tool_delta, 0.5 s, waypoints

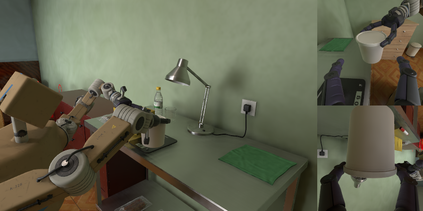R -20 319 886, 15 32 93, -99 0 16, 111, tips 0 -64 147, 0 64 147. L -95 331 971, 67 35 -65, -70 0 -72, 126, tips 0 75 146, 0 -74 147. Camera 535, 0 28 96, 100 -1 0

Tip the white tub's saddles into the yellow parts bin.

R500500501500500500485t500525502i500461500 L497501544t500496500i500505500
